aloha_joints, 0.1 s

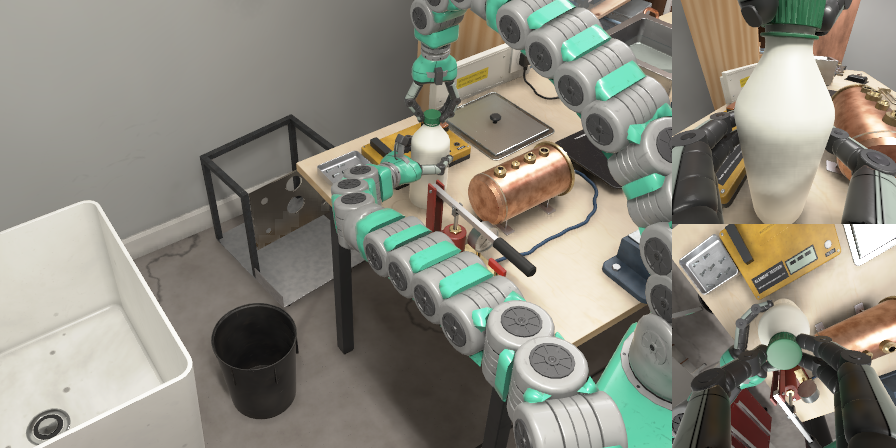R joints 33 17 -7 9 9 31 115, 692 -478 240, -1 0 -100, -73 -69 0, 27, tips 0 -24 145, 12 20 146, -12 20 146. L joints -44 31 11 4 86 24 -15, 691 -479 139, -10 -98 -17, -100 10 1, 75, tips 0 45 145, 12 -47 146, -12 -48 146. Camera 28 722 1176, 46 -58 -68, -81 -59 -4
[-0.771, 0.537, 0.185, 0.068, 1.504, 0.412, -0.263, 0.60, 0.000, 0.045, 0.145, 0.012, -0.047, 0.146, -0.012, -0.048, 0.146, 0.582, 0.295, -0.126, 0.152, 0.158, 0.546, 2.011, 0.21, 0.000, -0.024, 0.145, 0.012, 0.020, 0.146, -0.012, 0.020, 0.146]

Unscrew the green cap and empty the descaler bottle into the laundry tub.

[-0.752, 0.550, 0.176, 0.050, 1.500, 0.421, -0.230, 0.48, 0.000, 0.003, 0.132, 0.012, -0.011, 0.140, -0.012, -0.012, 0.140, 0.595, 0.292, -0.135, 0.156, 0.171, 0.540, 1.582, 0.10, 0.000, 0.013, 0.125, 0.012, -0.008, 0.133, -0.012, -0.008, 0.133]
